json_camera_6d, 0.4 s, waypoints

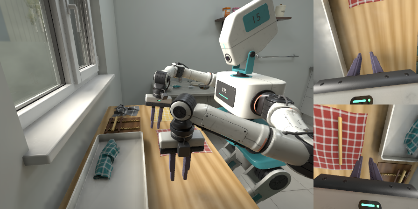R -9 113 887, -12 93 35, -99 -8 -13, 24. L 73 238 563, 0 90 44, 100 -5 8, 31. Base. Camera 485, -1 -94 -34
{"right": {"position": [-0.009, 0.113, 0.887], "rotation": [0.098, 0.359, -0.928, -0.988, -0.077, -0.134], "gripper": 0.024}, "left": {"position": [0.073, 0.238, 0.563], "rotation": [-0.095, -0.437, 0.894, 0.995, -0.045, 0.083], "gripper": 0.031}, "base": [0.000, 0.000, 0.000]}

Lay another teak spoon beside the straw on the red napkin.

{"right": {"position": [-0.130, 0.076, 0.977], "rotation": [0.098, 0.340, -0.935, -0.962, -0.208, -0.177], "gripper": 0.024}, "left": {"position": [0.073, 0.238, 0.563], "rotation": [-0.095, -0.437, 0.895, 0.995, -0.046, 0.084], "gripper": 0.031}, "base": [0.000, 0.000, 0.000]}
